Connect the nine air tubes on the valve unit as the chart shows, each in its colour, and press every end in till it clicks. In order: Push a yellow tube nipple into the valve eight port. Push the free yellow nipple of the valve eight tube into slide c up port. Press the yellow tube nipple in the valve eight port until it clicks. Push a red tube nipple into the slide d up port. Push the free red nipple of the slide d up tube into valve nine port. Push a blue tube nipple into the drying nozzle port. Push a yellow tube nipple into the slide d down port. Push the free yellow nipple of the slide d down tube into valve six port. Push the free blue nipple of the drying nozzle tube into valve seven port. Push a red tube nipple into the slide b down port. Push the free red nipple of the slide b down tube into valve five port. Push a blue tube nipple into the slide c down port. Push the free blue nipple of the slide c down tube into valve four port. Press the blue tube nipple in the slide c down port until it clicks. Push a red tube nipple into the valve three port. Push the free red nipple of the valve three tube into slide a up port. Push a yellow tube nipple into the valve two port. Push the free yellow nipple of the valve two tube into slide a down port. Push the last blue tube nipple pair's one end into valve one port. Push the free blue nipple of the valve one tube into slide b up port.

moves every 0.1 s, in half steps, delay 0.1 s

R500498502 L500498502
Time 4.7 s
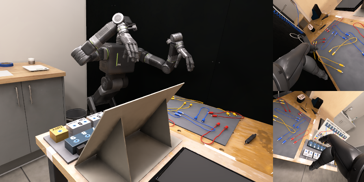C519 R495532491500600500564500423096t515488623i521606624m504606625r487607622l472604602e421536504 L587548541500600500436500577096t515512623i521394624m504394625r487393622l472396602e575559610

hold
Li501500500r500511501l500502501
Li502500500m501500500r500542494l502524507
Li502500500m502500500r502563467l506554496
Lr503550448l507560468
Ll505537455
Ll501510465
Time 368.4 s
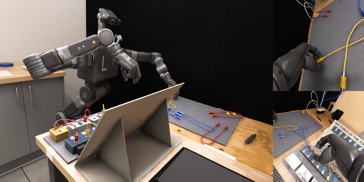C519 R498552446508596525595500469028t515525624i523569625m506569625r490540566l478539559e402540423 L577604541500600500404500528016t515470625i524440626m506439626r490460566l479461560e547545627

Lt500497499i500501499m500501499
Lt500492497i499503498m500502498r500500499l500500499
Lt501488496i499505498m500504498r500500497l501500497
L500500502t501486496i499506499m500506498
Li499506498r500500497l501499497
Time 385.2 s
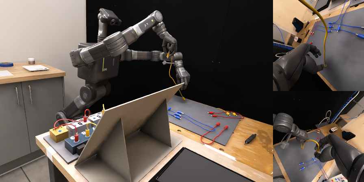C519 R551524510503598517598500482006t516535623i524555625m506558625r490543556l478542551e476513456 L587580532517598505474500597034t515478624i524428625m506429625r490460566l479461559e548540626

R466498486t499507498r500500499 L496494498500500496500
R468498486 L496494498
R476500488 L496494498502500498500
R486498492
hold
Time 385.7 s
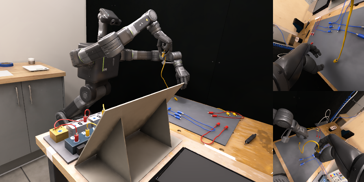C519 R544524507503598517598500482006t516535623i524555625m506558625r490543556l478542551e472514450 L587579531519598505474500597034t515478624i524428625m506429625r490460566l479461559e548539626

hold
hold
hold
L488522504490506502500
L478546510482512506500
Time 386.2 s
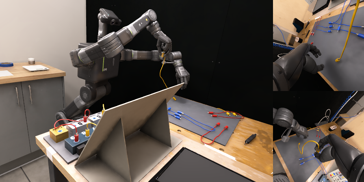C519 R543524507503598517598500482006t516535623i524555625m506558625r490543556l478542551e472514450 L587579531520598506474500597034t515478624i524428625m506429625r490460566l479461559e548539625

L476558514478514508500
L478552512480514508500
L480546510482512508500
L484534506486510506500
L490518502
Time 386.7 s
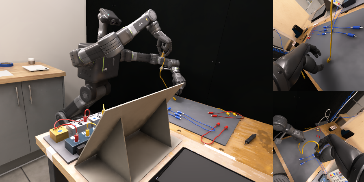C519 R544524507503598517598500482006t516535623i524555625m506558625r490543556l478542551e472514450 L582592534513598488484514598034t515478624i524428625m506429625r490460566l479461559e544548635

Le498498504
hold
hold
hold
L484512494t500498500i500501500m500501500
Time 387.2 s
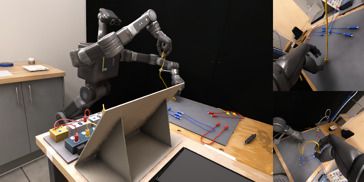C519 R543524507503598517598500482006t516535623i524555625m506558625r490543556l478542551e471514450 L581595534511598485486517598034t515478624i524428625m506429625r490460566l479461559e543549636

L474526490t500493499i499503499m500503499r500500499l500500499
L478534490500500498500t500498500i500501500m500501500r500501500l500500501
L490528494t500495499i500503500m500503499r500500499l501500500
L496518496t500502500i500500501m501500500r500500501l501500501
hold
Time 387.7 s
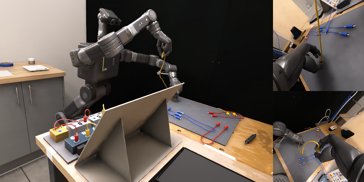C519 R543524507503598517598500482006t516535623i524555625m506558625r490543556l478542551e472514450 L578601532512598484486517598028t515473624i524430625m506431625r490460565l479461559e543552636

Lt500503501m500499501
Lt500499501i500504500m500502501
Lt500496500i500507499m500505500
Lt500495500m500506500
Lt500495500i500506500m500506500
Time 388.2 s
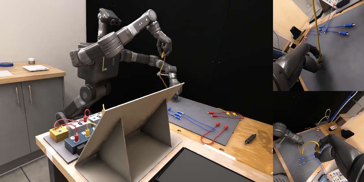C519 R543524507503598517598500482006t516535623i524555625m506558625r490543556l478542551e472514450 L578602532512598484486517598023t515473624i523436625m507435625r490460566l479461560e543552636

Lt500496500m500505500
Lt500496500i500504500m500506500
Lt500496500i500505500m500505500
Lt500496500
Lt500498499i500501499m500502499
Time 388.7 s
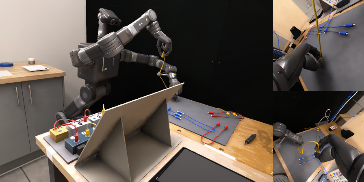C519 R543524507503598517598500482006t516535623i524555625m506558625r490543556l478542551e472514450 L578602532512598484486517598010t515467625i524442626m507442626r490460566l479461560e543552636

Lt500493498i499502499m499504498r500500498l500500499
Lt501487496i499505498m499506497r500500497l500500497
Lt501486496i499506498m499506497
Lt501486496i499507498m500507497r500500497l501500497
Lr500500497
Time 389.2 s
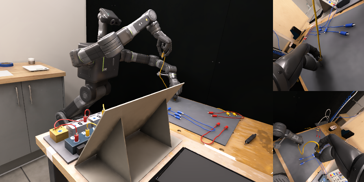C519 R544524507503598517598500482006t516535623i524555625m506558625r490543556l478542551e472514450 L578602532512598484486517598007t515465624i524442625m506443625r490460563l479461557e543552636

Ll501500498
Li499508497r500500497l500500498
R490502492498498500500 L498480500
R478512480494494500500e480500480 L496448500t501488496i498507497r500499497l500500498
R464520466488492500500e470506468 L488414498500496500500t500490497i498505498m499506498l500499498
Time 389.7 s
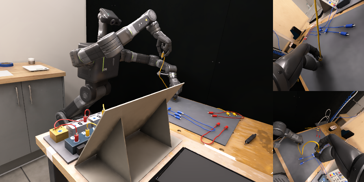C519 R543525506503599516598500483006t516535623i524555625m506558625r490543556l478542551e471514450 L578599532512598484486517598007t515465624i524443625m506443625r490460559l479460554e543552636

R453526457484490500500 L470398498504490500500t500492498i499504499m500505498r500499498l500499498
R449528453484490500500 L454394499508484500500
R447532449482490502500 L442396499510480500500t501490497i499505498r500499499l500499499
R447530449482488502500 L436402499510478498500t501489496i499506498e504444492
R449532451482488502500 L432404499512476498500m499506497r499499499l500499499
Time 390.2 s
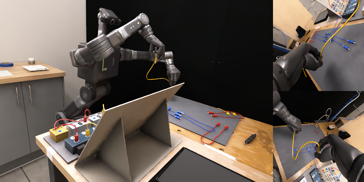C519 R531532494502600502600499491006t516535623i524555625m506558625r490543556l478542551e462517440 L568575533514599491475513596007t515466625i524443625m507444626r490459557l478459552e543542637

R451530453482490502500 L430404499512476500500r499499499
R453528457484490502500 L428404499512474500500t501488496
R460524462486492502500 L434412499512476500500t501487496i498507498r500499500
R466520468488492500500 L442422499510480500500t501486496m500507497
R472516472490494500500 L452436501508484500500i498507497
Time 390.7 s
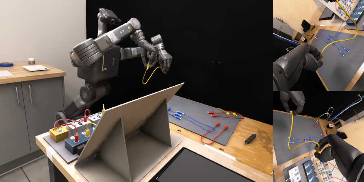C519 R520540482501599488600499500006t516535623i524554625m506558625r490543556l478542551e450522432 L552552533516599503455504589007t515465624i524443626m506444625r490457556l478458551e545526630

R476512478492496502500 L462448500508486500500e496448470
R482508486494498502500 L474466500e496464478
L488484500502496500500t501492497i499504498m499504498
L496494502
hold
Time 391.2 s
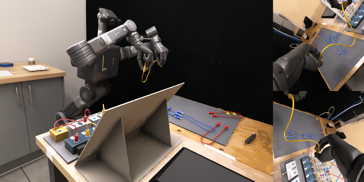C519 R516542478501599483600500503006t516535623i524554625m506558625r490543556l478542551e445525429 L545542533516598509447501585007t515466624i523443625m507444625r490457556l478458551e545517623

L498498502t500491497
hold
hold
Li499505499 B500497499
Lm500505498 B499490496
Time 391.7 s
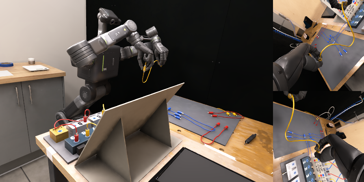C519 R516542478500599483600500503006t516535623i524554625m506558625r490543556l478542551e445525429 L545542533515598509447501585007t515466624i523442625m506444625r490457556l478458551e545517623

B497479492
B495468487
L490496490502500500500 B493457483
B492449479
B491442477
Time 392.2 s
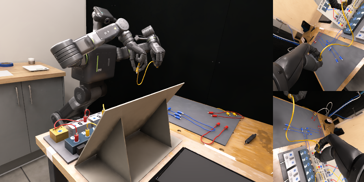C519 R504542463500599483600500499006t516535623i524554625m506558625r490543556l478542551e432525419 L535543516515598508451500587007t515466624i523442625m506444625r490457556l478458551e539516609

L500498504 B490437475
B490435474
B490435473
B490438474
B490441476
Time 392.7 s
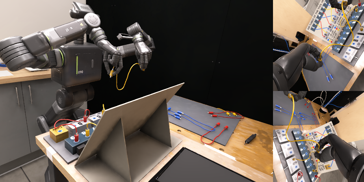C519 R474542431498599483599500490006t516535623i524554625m506558625r490543556l478542551e400524394 L510542481516598507459500591007t515466624i523442625m506444625r490457556l478458551e524517574

B492447479
B493454482
B495464486
B496475490
B498486494
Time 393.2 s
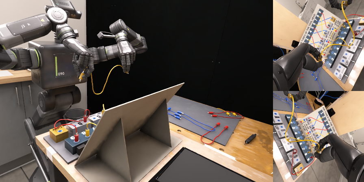C519 R450542409497599484599500483006t516535623i524554625m506558625r490543556l478542551e373524377 L489542457517598506465500594007t515466624i523442625m506444625r490457556l478458551e508517548

hold
hold
hold
hold
hold
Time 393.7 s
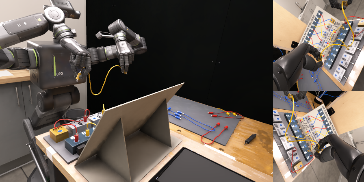C519 R449542408497599483598500482006t516535623i524554625m506558625r490543556l478542551e369524374 L489543456516599506466500594007t515466624i523442625m506444625r490457556l478458551e506517544

hold
hold
hold
hold
R506508490498496492500 L494512478496500510500
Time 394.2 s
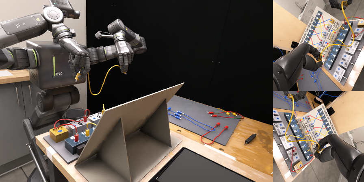C519 R448542408497599483598500482006t516535623i524554625m506558625r490543556l478542551e369525374 L488543456517598506466500594007t515466624i523442625m506444625r490457556l478458551e506517544

R514518476498492482500 L489526452492500520500
R522526462498490476500 L487538430490500528500
R525530456498488472500 L487542422488500530500
R529532454496488470500i499497499m500494498 L485546418486500534500t500490498i499506498
R529532456496488468500t499508497i499496498m500493497 L485548420486500534500t500489497i499507498
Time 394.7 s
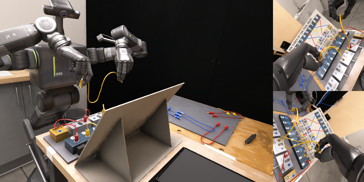C519 R454548399515597482598483490006t516535623i524554624m506558625r490543556l478542551e361533372 L485551441496600499466500594007t515466624i523443625m506444625r490457556l478458551e508523536

R528532458496488468500t500510497i499495498 L485548420486500534500t500487496i499507497m499506497
R527534456496486470500t500511497 L485550420486500532500i499507497e499548454
R529532456496486470500 L485552422486500532500e497550456
R529532456496488470500 L487558424486500532500t501487496e496558458
R527534456498488470500m499493497 L489568430488500530500
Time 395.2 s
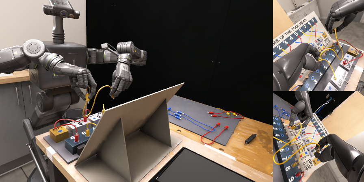C519 R463557388542589482591458502006t515535624i523553624m507558625r490543556l478542551e350545372 L480564419467594489466499594007t515465624i523443625m506444625r490457556l478458551e508535524

R528530458498488470500 L491574442488498524500
R524526466496490474500 L494574468492498514500
R520522474496492480500e492514504 L496566490496500506500
R516516480498494484500t500509497i499497499 L498554502t501489497i499506498
R514512484500494486500t500506498i499498499m500494497 L500542504t501491497i499505498m500504498
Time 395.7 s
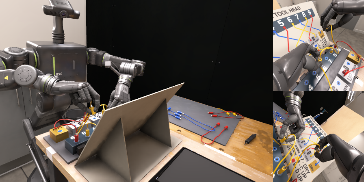C519 R470564378562577484579439511005t515535624i523553624m506558625r490543556l478542551e345553374 L478582409453587484466500594007t515465624i523443625m506444625r490457556l478458551e506550517

R508508492 L500526504
L500508502
Rt500507498i500499500m500495498
hold
hold
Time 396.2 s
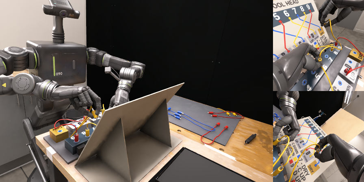C519 R472565376565574486576436513006t515534624i523554624m506557625r490543556l478542551e344554374 L478587409453587483466500594007t515466624i523443625m506444625r490457556l478458551e506553518

hold
hold
R502498504 L502498504
R502498506
L502498504
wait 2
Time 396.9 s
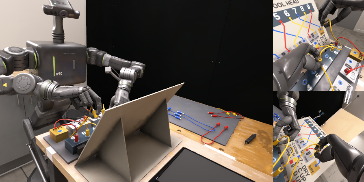C519 R472565376565574486576436513006t515534624i523554625m506558625r490543556l478542551e345554374 L478587409453587483466500594007t515466624i523443625m506444625r490457556l478458551e506553518

hold
L500502502496498504500
L500506502490496508500
L500510504488494510500
L500508504488494510500
L498508502
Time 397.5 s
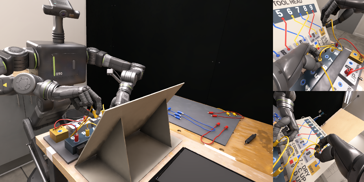C519 R472565376565574486576436513006t515534624i523554625m506558625r490543556l478542551e345554374 L478589409449583477463504593007t515466624i523443625m506444625r490457556l478458551e506556520

L498510500
L498510500
L500510502
hold
L500504504t501490497i499505499m500505498
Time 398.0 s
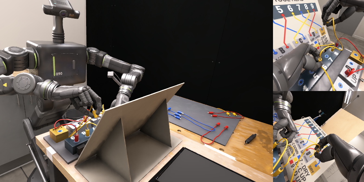C519 R472565376565574486576436513006t515534624i523554625m506558625r490543556l478542551e345554374 L478591408448582475463505593007t515466624i524443625m506444625r490457556l478458551e506559521

Lt501488497m500506498
Lt501487496i499506498m500507497
Lt501486496i499507498
Lt501484495i498509497m500509496
L498506504t502477491i497513495m499512494
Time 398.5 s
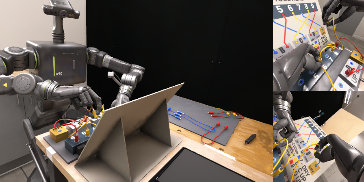C519 R472565376565574486576436513006t515534624i523554625m506558625r490543556l478542551e345554374 L478591408448582474462505593007t516465624i524442626m506444625r490457556l478458551e506559521

L498508504t502476490m499513494
L498512502506500502500t502476490i498514495
L500514500510500506500
L502516502506500512500
L504518506498500514500
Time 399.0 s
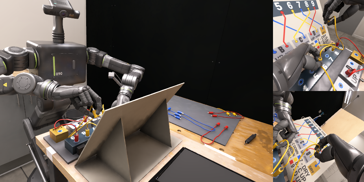C519 R472565376565574485576436513006t515534624i523554625m506558625r490543556l478542551e345554374 L479592408446581477462501593005t517464624i525443626m507444626r490457556l478458551e505559520

L502518512488500508500e500522524
L496518514482500498500
L490516512484500486500t500476490m498514493
L486516508494500478500
L484514502508500478500
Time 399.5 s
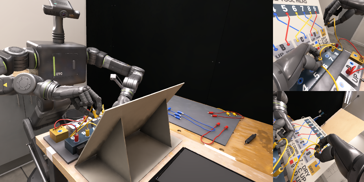C519 R472565376565574486576436513006t515534624i523554625m506558625r490543556l478542551e345554374 L479592409447578467462513592005t518463624i525443626m507443626r490457556l478458551e506563525

L486510498518500482500
L492508494524500492500
L496510492524500502500
L500512494520500514500
L504514496510500522500
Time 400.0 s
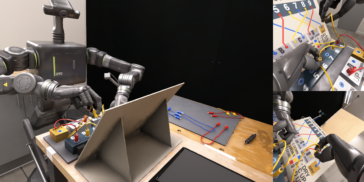C519 R472565377565574485576436513006t515534624i523554625m506558625r490543556l478542551e345554374 L478593408453586479463503593005t516464624i525444626m507443626r490457556l478458551e506558520

L506516502498500520500
L504516508488500510500
L498514508488500498500
L494514506494500490500
hold
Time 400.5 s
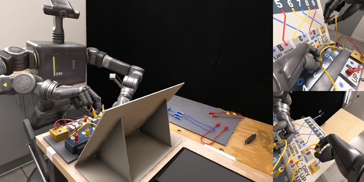C519 R472565376565574485576436513006t515534624i523554625m506558625r490543556l478542551e345554374 L478593408445580474463504593005t516464624i525444626m507444626r490457556l478458551e505561521

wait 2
L496510504t501477491i496511495m499513494
L496506504t500488496i498503498m499504497r500502502l501501503
L496504504t499503500i499494500m500494499r500502507l501502507
L498502502t499510501i500490500m500489500r500502508l500502505
L498498502t499511501i499490500m500489501
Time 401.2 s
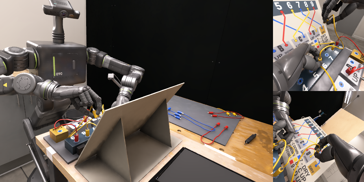C519 R472565376565574486576436513006t515534624i523554625m506558625r490543556l478542551e345554374 L478593409447581475463505593008t516464624i524441626m506442625r490459559l479460554e505561522

R498496504 L500490502t499509501m500491501r500501503l500500502e504486502
R488498514508500508500 L504472506t500504500i500498500m499494500r500500502e506480502
R476498526516502516500 L508450508m500500499
R466498534524502522500 L510424512498498496500t500499500i500501500m500502500l501500501
R462500540528502526500 L512406512496498492500
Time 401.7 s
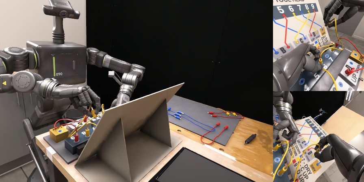C519 R470566378561578489579439509006t515534624i523554625m506558625r490543556l478542551e344553374 L479589409448581475463505593029t515475624i524432626m506430625r490460566l478460558e506558522

R462502540530502528500t500508497m500494497 L506412516492496484500
R462502540530502528500t500509497i499498499 L498430518486494476500l500501501
R462502538530502526500t501510497i499497499m500493497 L490456518482494470500e506474524
R462502540530502526500t501511497 L488472516482494468500e504484522
R462504540530500528500 L486482516482494468500e502498518
